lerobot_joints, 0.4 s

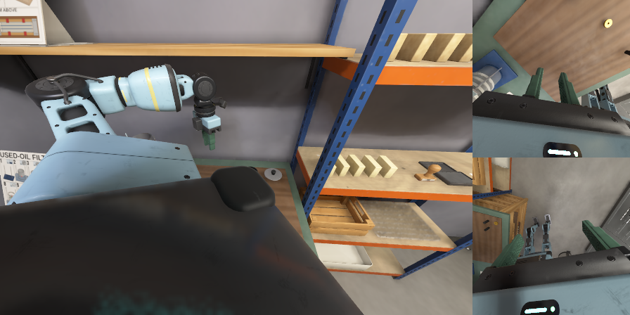R joints 147 43 -101 90 121 -109 49, 431 -259 483, 0 -1 -100, 0 -100 1, 110. L joints 79 119 -62 118 103 -89 13, 214 576 268, 0 0 -100, 20 -98 0, 30. Torso joints 492. Base. Head 64 38. Camera 85 78 598, 34 71 -62, 90 -44 0
{"right_j1.pos": 146.6, "right_j2.pos": 42.9, "right_j3.pos": -101.0, "right_j4.pos": 89.7, "right_j5.pos": 121.1, "right_j6.pos": -108.6, "right_j7.pos": 48.7, "right_grip.pos": 100, "left_j1.pos": 78.5, "left_j2.pos": 119.1, "left_j3.pos": -62.5, "left_j4.pos": 118.2, "left_j5.pos": 102.7, "left_j6.pos": -89.0, "left_j7.pos": 13.5, "left_grip.pos": 27, "t1.pos": 491.9, "forward.pos": 0.0, "left.pos": 0.0, "turn_left.pos": 0.0, "pan.pos": 64.1, "tilt.pos": 38.0}

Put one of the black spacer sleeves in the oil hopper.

{"right_j1.pos": 146.5, "right_j2.pos": 42.9, "right_j3.pos": -101.0, "right_j4.pos": 89.7, "right_j5.pos": 121.2, "right_j6.pos": -108.6, "right_j7.pos": 48.7, "right_grip.pos": 100, "left_j1.pos": 73.7, "left_j2.pos": 105.6, "left_j3.pos": -55.8, "left_j4.pos": 122.9, "left_j5.pos": 99.6, "left_j6.pos": -90.0, "left_j7.pos": 37.4, "left_grip.pos": 27, "t1.pos": 491.8, "forward.pos": -0.2, "left.pos": 0.0, "turn_left.pos": 0.0, "pan.pos": 64.0, "tilt.pos": 38.1}
